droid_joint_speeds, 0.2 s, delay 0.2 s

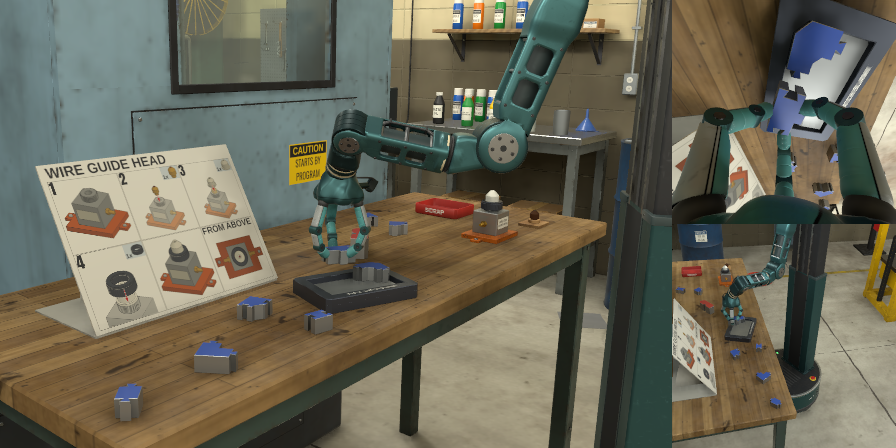R joints -8 12 90 -36 -88 -108, 475 -7 84, 2 4 -100, -38 92 3, 35, tips 0 -22 150, 24 14 151, -24 14 152. Torso joints 842. Base. Camera 275 1346 460, 14 -96 -23, -99 -15 2

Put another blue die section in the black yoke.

[0.01, -0.02, 0.01, 0.02, 0.00, -0.04, 0.86, 0.000, 0.000, 0.005, 0.000, 0.000, 0.000, 0.000, 0.000, 0.000, 0.000, 0.000, 0.000, 0.00]
